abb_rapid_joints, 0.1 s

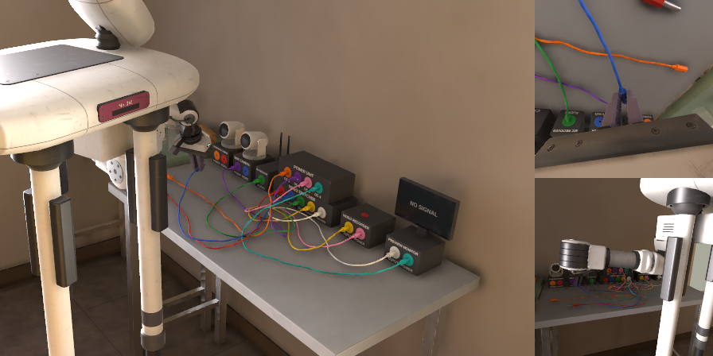R joints -78 96 94 115 -79 -69 -47, 737 169 934, 36 5 -93, -13 99 0, 12. Torso joints 659. Base. Camera -817 -965 1729, 80 45 -40, 51 -86 6
MoveAbsJ [-78.1,96.4,93.7,115.0,-78.5,-69.2,-47.4], vmax, fine, tool0;
g_MoveTo 11.7;
Set_torso [659.5];
Set_base [0.0,0.0,0.0];

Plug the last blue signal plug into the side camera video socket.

MoveAbsJ [-71.1,94.6,93.5,108.2,-81.1,-66.9,-34.6], vmax, fine, tool0;
g_MoveTo 0.5;
Set_torso [661.8];
Set_base [0.1,0.0,0.0];
